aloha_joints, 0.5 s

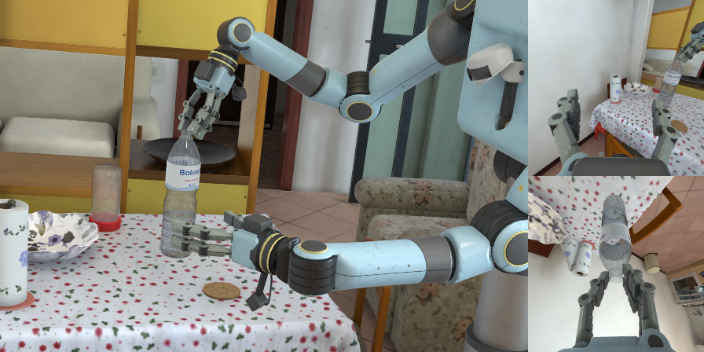R joints 28 36 89 54 -90 -31, 573 -398 379, 43 30 -85, -56 83 1, 23. L joints 25 -2 62 91 -54 -95, 639 34 334, 57 -82 0, -82 -57 0, 104. Torso joints 545. Camera 959 1350 838, -29 -91 -29, -96 27 10
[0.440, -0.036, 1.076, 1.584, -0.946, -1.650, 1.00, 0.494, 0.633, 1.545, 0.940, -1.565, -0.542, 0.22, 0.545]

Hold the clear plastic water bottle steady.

[0.441, -0.037, 1.069, 1.591, -0.946, -1.661, 1.00, 0.658, 0.336, 1.518, 0.746, -1.745, -0.656, 0.00, 0.545]
